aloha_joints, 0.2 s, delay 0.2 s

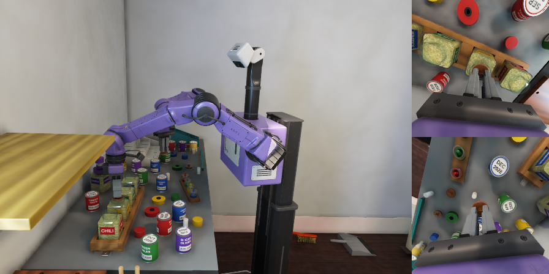R joints 141 64 50 126 79 102 -99, 400 -246 174, 0 0 -100, 87 50 0, 13. L joints 129 -1 19 68 5 -76 41, 610 134 133, 0 0 -100, 0 100 0, 13. Torso joints 724. Base. Camera 548 1180 627, -24 -94 -26, -97 24 4
[2.257, -0.009, 0.333, 1.179, 0.096, -1.318, 0.713, 0.14, 2.467, 1.118, 0.870, 2.194, 1.383, 1.781, -1.723, 0.14, 0.724, 0.000, 0.000, 0.000]

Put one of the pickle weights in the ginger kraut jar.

[2.222, -0.016, 0.324, 1.175, 0.082, -1.277, 0.699, 0.30, 2.463, 1.114, 0.871, 2.190, 1.384, 1.779, -1.723, 0.10, 0.724, 0.000, 0.000, 0.000]
